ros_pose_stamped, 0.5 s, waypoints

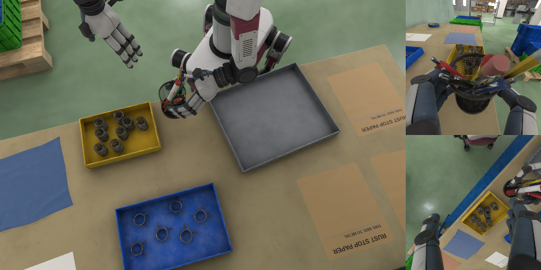R 578 -101 1072, 0 0 -100, 0 100 0, 126, tips 0 -75 145, 23 74 147, 0 74 147, -23 74 147. L 576 79 929, 66 -67 -34, -71 -71 0, 72, tips 0 47 145, 23 -39 147, 0 -43 147, -23 -42 147. Camera 924 419 1764, -32 -22 -92, -50 87 -4
right_pose: {position: {x: 0.5783, y: -0.1013, z: 1.0724}, orientation: {x: 0.000, y: -1.000, z: 0.000, w: 0.000}}
right_gripper: {position: 0.1261}
right_thumb: {thumb_x: 0.0000, thumb_y: -0.0753, thumb_z: 0.1451}
right_index: {index_x: 0.0230, index_y: 0.0736, index_z: 0.1467}
right_middle: {middle_x: 0.0000, middle_y: 0.0736, middle_z: 0.1467}
right_ring: {ring_x: -0.0230, ring_y: 0.0736, ring_z: 0.1467}
left_pose: {position: {x: 0.5763, y: 0.0787, z: 0.9291}, orientation: {x: 0.757, y: -0.315, z: 0.529, w: 0.220}}
left_gripper: {position: 0.0717}
left_thumb: {thumb_x: 0.0000, thumb_y: 0.0469, thumb_z: 0.1450}
left_index: {index_x: 0.0230, index_y: -0.0393, index_z: 0.1466}
left_middle: {middle_x: 0.0000, middle_y: -0.0426, middle_z: 0.1467}
left_ring: {ring_x: -0.0230, ring_y: -0.0416, ring_z: 0.1468}

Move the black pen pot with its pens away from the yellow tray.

right_pose: {position: {x: 0.5782, y: -0.1011, z: 1.0724}, orientation: {x: 0.000, y: -1.000, z: 0.000, w: 0.000}}
left_pose: {position: {x: 0.6574, y: 0.2483, z: 0.9363}, orientation: {x: 0.797, y: -0.218, z: 0.542, w: 0.151}}
left_gripper: {position: 0.0566}
left_thumb: {thumb_x: 0.0000, thumb_y: 0.0189, thumb_z: 0.1404}
left_index: {index_x: 0.0230, index_y: -0.0249, index_z: 0.1448}
left_middle: {middle_x: 0.0000, middle_y: -0.0241, middle_z: 0.1447}
left_ring: {ring_x: -0.0230, ring_y: -0.0248, ring_z: 0.1448}
